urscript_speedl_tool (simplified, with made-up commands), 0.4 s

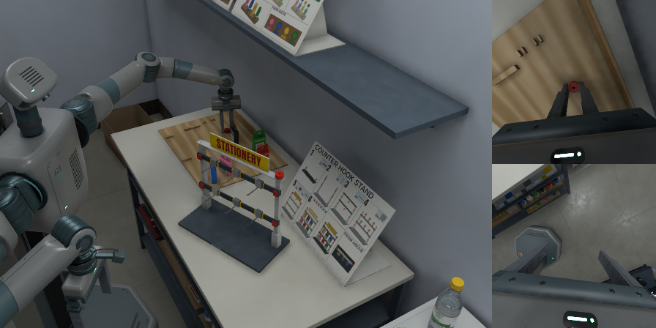R -362 985 724, 0 100 0, -12 0 -99, 128. L -91 1214 1889, 1 100 -1, 99 0 11, 27. Base. Camera 1999, 0 60 80, 100 0 0

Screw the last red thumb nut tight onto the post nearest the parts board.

right: speedl(in_tool([0.000, 0.000, 0.000, 0.00, 0.00, 0.00]), a=5)
right: rq_move(0)
left: speedl(in_tool([-0.003, -0.001, -0.035, 0.01, 0.00, -0.01]), a=5)
left: rq_move(255)
set_base([0.000, 0.000, 0.000])
